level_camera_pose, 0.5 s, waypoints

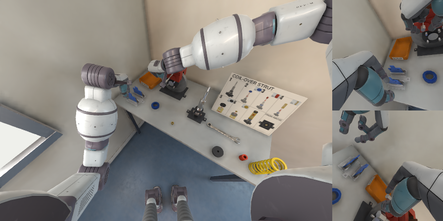R -39 467 547, 16 90 41, -83 -10 55, 11, tips 21 36 153, 23 80 155, 9 54 93. L -229 496 438, 0 100 0, 7 0 -100, 12, tips 21 -35 154, 23 -80 155, 8 -55 93. Base. Camera 717, 0 84 54, 100 0 0
R490617387516590541417490555011t500500500i500500500m500500500 L443624360500600500507500400012t500500500i500500500m500500500 B500500500

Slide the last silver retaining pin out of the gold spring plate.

R492617389516590541417490555011i500501500 Li500499500
